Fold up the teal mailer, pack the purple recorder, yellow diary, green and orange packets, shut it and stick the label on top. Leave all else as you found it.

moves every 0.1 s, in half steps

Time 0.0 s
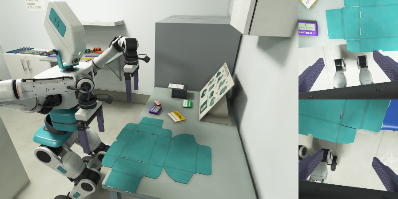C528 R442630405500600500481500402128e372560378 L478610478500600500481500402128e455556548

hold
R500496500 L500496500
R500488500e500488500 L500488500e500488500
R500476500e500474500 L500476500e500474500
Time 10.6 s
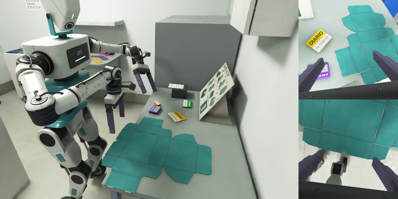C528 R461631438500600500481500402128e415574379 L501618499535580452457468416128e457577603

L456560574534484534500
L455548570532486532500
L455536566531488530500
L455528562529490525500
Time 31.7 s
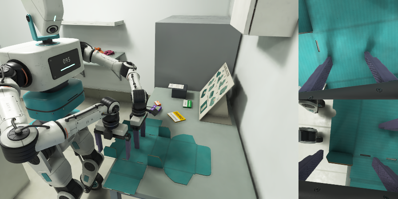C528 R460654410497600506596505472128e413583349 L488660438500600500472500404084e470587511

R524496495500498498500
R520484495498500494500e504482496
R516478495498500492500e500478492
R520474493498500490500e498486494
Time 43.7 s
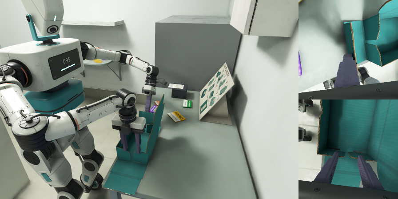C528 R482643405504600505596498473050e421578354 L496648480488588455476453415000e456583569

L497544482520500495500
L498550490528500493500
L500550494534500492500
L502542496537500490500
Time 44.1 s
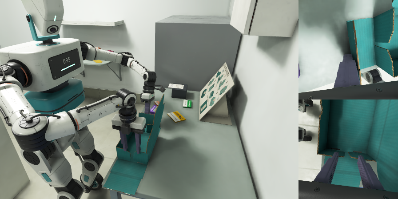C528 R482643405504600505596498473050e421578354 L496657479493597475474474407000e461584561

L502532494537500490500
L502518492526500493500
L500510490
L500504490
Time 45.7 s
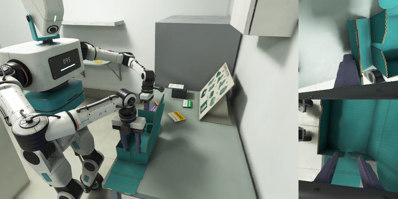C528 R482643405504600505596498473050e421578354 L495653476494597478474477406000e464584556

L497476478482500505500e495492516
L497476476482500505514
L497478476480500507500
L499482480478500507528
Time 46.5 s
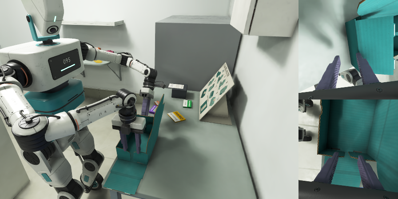C528 R482643405504600506596498473050e421578354 L492645467485583447478445420051e459586563

L496502468472500509500
L495496470472500509500
L496494468480500505500
L494494462
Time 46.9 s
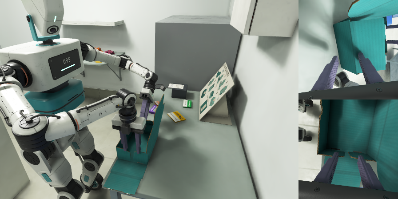C528 R482643405504600506596498473050e421578354 L491644462482573434481431430052e456591564

L492498458502500496500
L492508460509500486500
L496516468517498481500
L499518482527496477495
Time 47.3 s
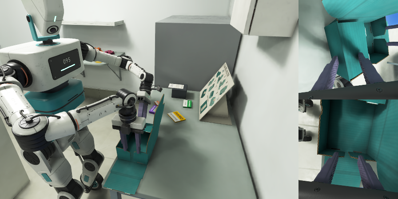C528 R482643405504600506596498473050e421578354 L489645453491579440474440425052e459590560

L502518492531496474500
L502522498531496474487e523478471
L502524500531494476500
L500526498529494475490
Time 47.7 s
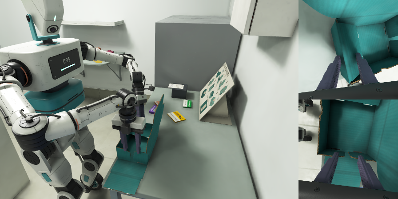C528 R482643405504600505596498473050e421578354 L489648454511591461468466412033e464586554

L500532502529492477500
L496534500529492477492
L498532504527492479500
L496528502523492481490
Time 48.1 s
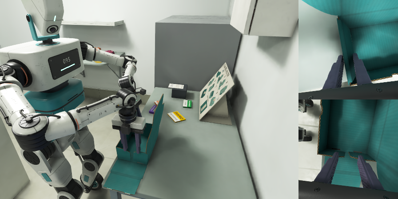C528 R481643405503600506596498473050e421578354 L489652455531593481470491405021e468586544

L498522504513494487490
L498520504500500498490
L498518506496504504490
L498516506504502504490
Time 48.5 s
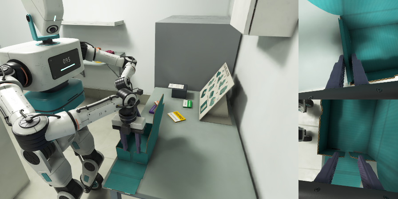C528 R481643405503600506596498473050e421578354 L490651456536592482472492404018e468587543

L498516504508500502491
L498516504508500502491
L498516504506502502491
hold
hold
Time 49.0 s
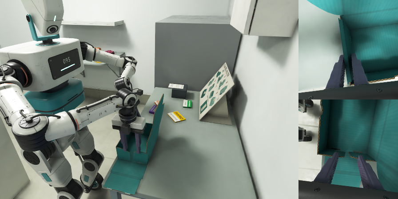C528 R481643405503600506596498473050e421578354 L490651456536592484472494404017e468587542

R502496504500508506460 L498506504498504504500
R509460514504520508460 L500500504494506506500
R518456531508538508460 L500500506504502502492
R516476541512552509463e519494521 L498502506518496497493
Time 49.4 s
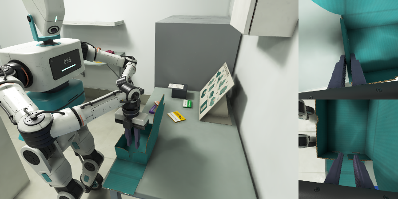C528 R483638407501600507593502463027e424576357 L490651456533592480471490405013e468587544

R516494543514560509500e515500519 L498504502516496497494
R518496543514562509500 L500504500508498498494
R518496547514562509500 L502504504502500498495
R518498545514562509500 L502504504502500500495
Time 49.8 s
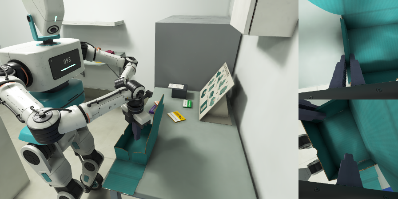C528 R487635418499598518562515423000e427577361 L489651457536593488473498404009e469586540

R516498545516562509500 L502504502502500500495
R516498545514562509500 L500504500500500500495
R518498545514562509500 L500502500500500500495
R518498547514560509500
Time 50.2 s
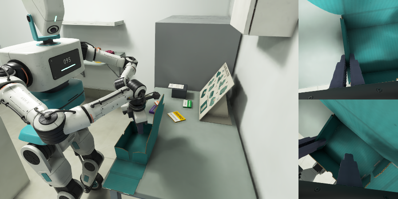C528 R491635428504596528520527406000e429580364 L489651457536593489473499404009e469586540

R521504561514558509500e513508523
R528510581514552509500
R535518600512540509500
R535526604510528506500 L500504500
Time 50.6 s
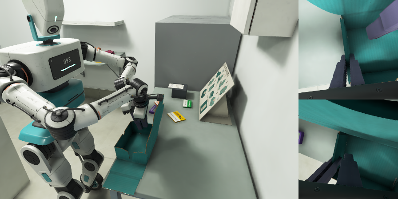C528 R497636445509593535482536408000e433583373 L489651457536593489473499404009e469586540

R521530569 L500514502
R507530522502504500500 L498524502e498504502
R502532498 L496536502502498500500
R502538496 L496544504
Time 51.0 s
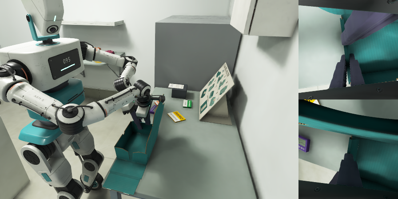C528 R499641454510593536475538411000e435585381 L489651457536593489473499404009e469585539

R502548496 L494546504502498500500
R502560496
R502562494
hold
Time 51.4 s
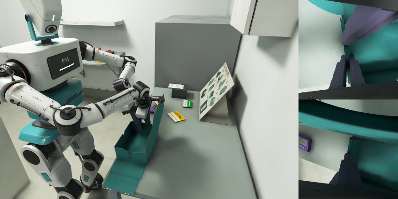C528 R499641454511591539476541412000e435586380 L489651457538592489473499404009e469586539

hold
L494550504
R502564494 L494552504
L494554504
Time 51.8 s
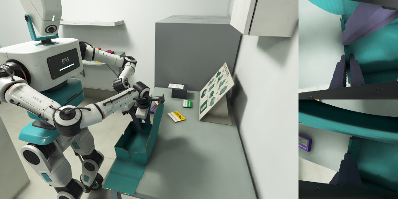C528 R499641454511591540476541412000e435587380 L489651457538592488473499404009e469586539

hold
hold
R502526496 L496528502502500508500
R502496496 L498506502
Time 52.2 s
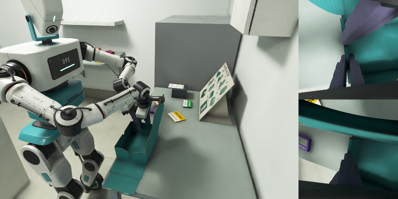C528 R499641454510592538476539411000e435586380 L489651457539591488473499404009e469586540

R502490498e508480502 L500502502
R502490500 L500500502502500506500
hold
L498506500
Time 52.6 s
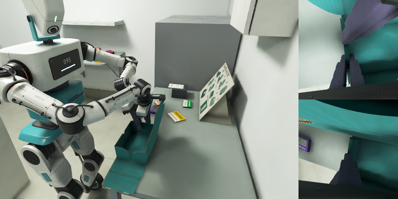C528 R499640454510593536475538411000e436584380 L489651457537592489473499404008e469586540

R500508498 L498514500
R500518500 L498526502
R502530498 L496534502502500504500
R502536498 L494542504
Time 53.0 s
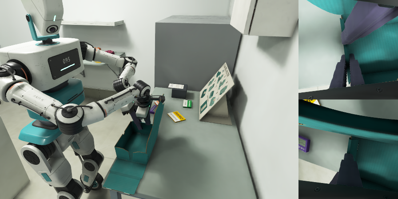C528 R499641454510592537476538411000e435585380 L489652457538592489473499404008e469586539

R502548498 L494544504504500504500
R502558498
R502560496
hold
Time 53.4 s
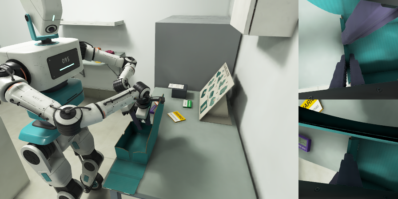C528 R499642454511591539476540412000e435586380 L489652457538592489473500404009e469587539

hold
R502564496 L494546504
R502566498 L494548504
R502568496
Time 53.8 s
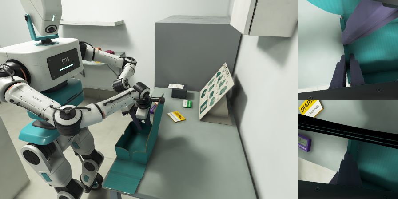C528 R499642454511591539477541412000e435586380 L489652457538592489473499404009e469587539

L494548504504500506500
hold
hold
hold
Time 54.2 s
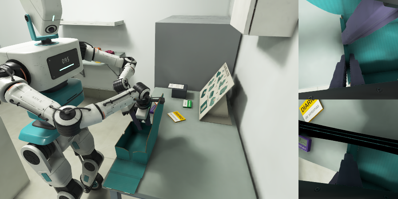C528 R499642454511591540477541412000e435587380 L489652457538592489474499404009e469587540

R497518484490502504500
R490476463488502505500 L494544502
R479460429486502503500 L498532504
R465464396484500503500e477466431 L502518504
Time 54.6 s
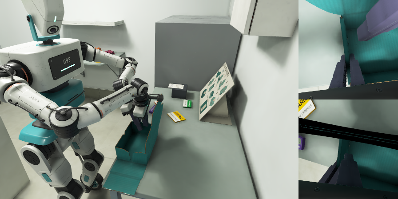C528 R495637443509594532475533409000e434584375 L489652457538592489474500404009e469587539

R456486380482500505500 L502516502
R454492378482500507500 L502516502
R452498379482498507500
R452504377482498507500
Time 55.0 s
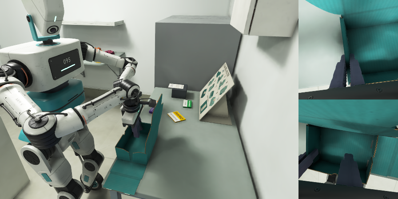C528 R486635420506598521474522406000e425579359 L489652457538592489474500404009e469587539

R450506377482500507500e449482439
R448506379482500507500e445480441
R450510381482500507500e443484447 Le502496498
R452518381484500507500
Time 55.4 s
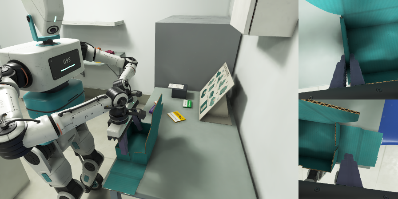C528 R474636391502600506473506404000e412576346 L489652457538592489473500404009e469587539

R457536388488500505500
R463560396490500504500
R471582406
R478588421
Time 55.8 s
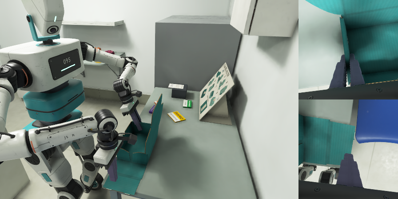C528 R467647371500600501473501404000e399578338 L489652457538592489473500404009e469586539

R488560453
R497522484
hold
hold
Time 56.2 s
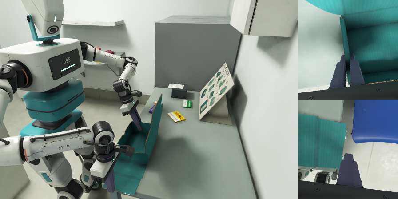C528 R465655365500600500473500404000e395580337 L489652457538592490473500404009e469586539

hold
hold
R502500502
R502498504
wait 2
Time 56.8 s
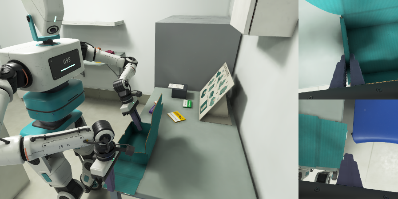C528 R465654366500600500473500404000e396580337 L489652457538592490473500404009e469586539

hold
R498528498
R496548498
R498538502
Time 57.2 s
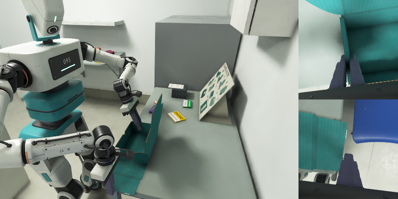C528 R464660365500600500473500404000e395582337 L489652457538592490473500404009e469586539

R504514506
R506502510
R505502512
hold
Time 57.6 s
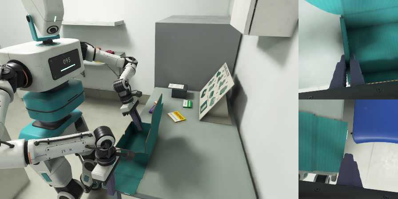C528 R464661366500600499473499404000e396582338 L489652457538592490473500404009e469586539

R504498510
R504488510e504488498
R506476510
R505468512514500497500
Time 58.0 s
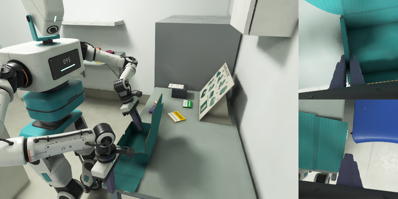C528 R464658366500600499473499404000e396580338 L490652457538592490473500404009e469586539

R505466516526500493500
R507466518532498492500
R507468520537498490500
R507468522539500490500
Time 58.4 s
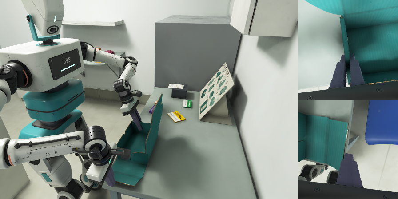C528 R465650369506597523474524406000e390579334 L490652457538592490473500404009e469586539

R509468524539500490500
R511476531535500490500
R512486537528500491500
R514496543520500495500
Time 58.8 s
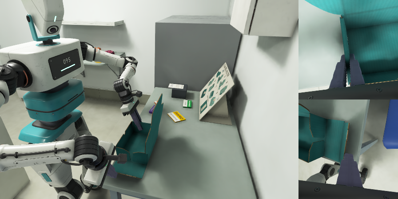C528 R466645374512590543477544413000e385579333 L490652457538592490473500404009e469586539

R514506543514500497500
R514518543504500498500
R512536539494500502500
R509540526484500505500
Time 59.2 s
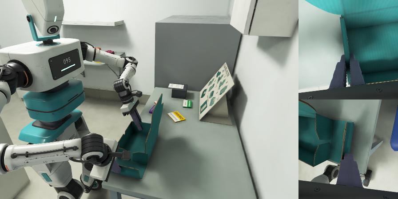C528 R469649383512589544477546414000e388582335 L490652457538592490473500404009e469586539

R505544516478500507500
R502548508472500509500
R502546506465500510500
R502538506463500510500e553500523
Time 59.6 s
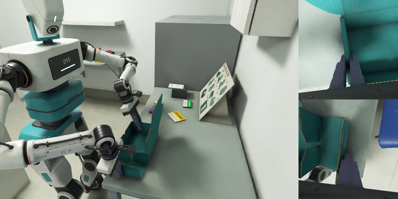C528 R469658384506597523474523406000e395584338 L490652457538592490473500404009e469586539

R504528504467500510500
R504512506480500505500
R504504510
R504502510
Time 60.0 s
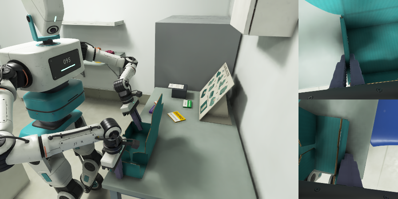C528 R469660384503599510473510404000e402583341 L490652457538592490473500404009e469586539

hold
hold
R504496508
R504488508
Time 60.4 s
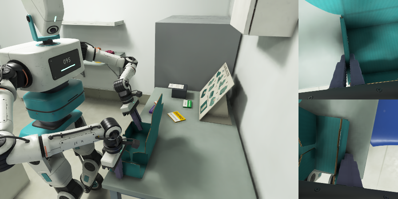C528 R469659385503599510473510404000e403583342 L490652457538592490473500404009e469586539

R504482508506498500500
R504480508510498498500
R504478510514500497500
R503476514516500495500
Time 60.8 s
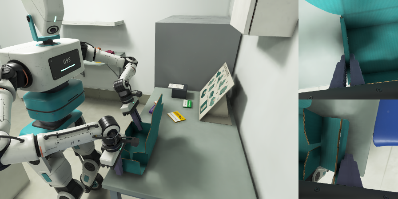C528 R470655386504599517474517405000e401582340 L490652457538592490473500404009e469586539

R505474516518500495500
R505474520520500495500
R507476522520500495500
R507476522520498495514
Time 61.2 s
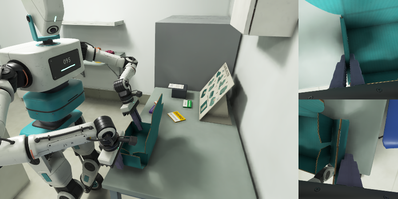C528 R471649389508595530474531408000e397582338 L490652457538592490473500404009e469586539

R507478520520498495500
R505482516522500495528
R505486518526500493500
R507492524528500493528
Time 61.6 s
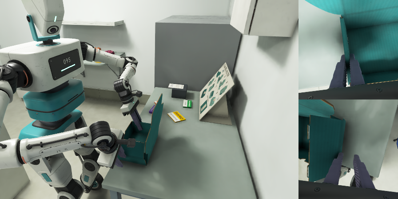C528 R472646393512588546477548415038e393583337 L490652457538592490473500404009e469586539

R509498530528500491500
R510502533530500491510
R511498529528500491500
R511492527526500493500
